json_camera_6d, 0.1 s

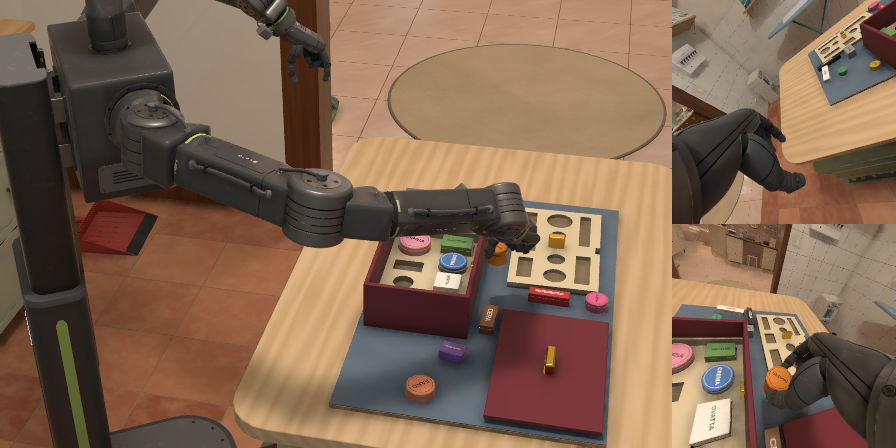R 274 41 1877, -25 61 76, 76 -36 54, 18, tips 13 17 104, 13 59 105, 6 36 54, -8 33 50, -18 33 44. L -52 -294 2238, 2 84 54, -99 8 -9, 32, tips 13 -8 104, 12 -70 106, 5 -37 62, -9 -34 55, -18 -33 50. Base. Camera 1180, -2 -84 -54
{"right": {"position": [0.274, 0.041, 1.877], "rotation": [-0.600, -0.708, 0.372, 0.761, -0.362, 0.539], "gripper": 0.018, "thumb": [0.013, 0.017, 0.104], "index": [0.013, 0.059, 0.105], "middle": [0.006, 0.036, 0.054], "ring": [-0.008, 0.033, 0.050], "little": [-0.018, 0.033, 0.044]}, "left": {"position": [-0.052, -0.294, 2.238], "rotation": [0.124, 0.537, -0.834, -0.992, 0.082, -0.094], "gripper": 0.032, "thumb": [0.013, -0.008, 0.104], "index": [0.012, -0.070, 0.106], "middle": [0.005, -0.037, 0.062], "ring": [-0.009, -0.034, 0.055], "little": [-0.018, -0.033, 0.050]}, "base": [0.000, 0.000, 0.000]}

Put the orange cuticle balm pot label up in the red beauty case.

{"right": {"position": [0.258, 0.019, 1.865], "rotation": [-0.610, -0.698, 0.376, 0.755, -0.368, 0.543], "gripper": 0.002, "thumb": [0.014, 0.030, 0.101], "index": [0.014, 0.047, 0.102], "middle": [0.006, 0.037, 0.053], "ring": [-0.008, 0.034, 0.048], "little": [-0.018, 0.034, 0.043]}, "left": {"position": [-0.052, -0.294, 2.238], "rotation": [0.124, 0.537, -0.834, -0.992, 0.082, -0.095], "gripper": 0.032, "thumb": [0.012, -0.008, 0.104], "index": [0.012, -0.070, 0.106], "middle": [0.005, -0.037, 0.062], "ring": [-0.009, -0.034, 0.054], "little": [-0.017, -0.033, 0.050]}, "base": [0.000, 0.000, 0.000]}
